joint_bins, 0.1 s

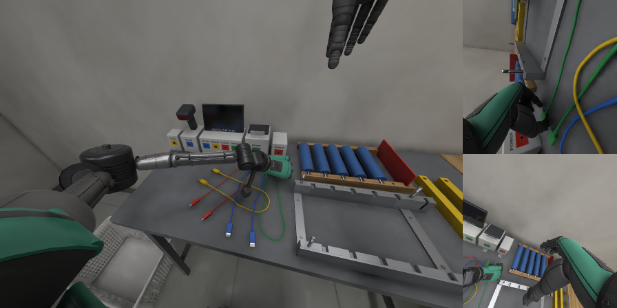R joints 121 11 -67 73 -111 103 -123, 554 21 1209, 0 0 -100, 100 0 0, 96, tips 15 -12 123, 21 106 124, 4 106 125, -13 107 122, -28 104 102. L joints 77 48 -85 101 54 -30 -31, 599 87 813, 64 8 -77, -13 99 0, 16, tips 15 -25 125, 15 -69 126, 6 -43 74, -10 -40 66, -22 -39 60. Torso joints 204. Base. Head 26 30. Camera 158 40 1263, 68 38 -63, 44 -90 -8

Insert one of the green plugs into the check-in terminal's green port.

128 128 128 128 128 128 128 255 128 128 128 128 128 128 128 128 128 128 128 128 128 128 128 128 128 128 128 128 128 128 43 128 128 128 128 128 128 128 128 128 128 128 128 128 128 128 128 128 128 128 128 128
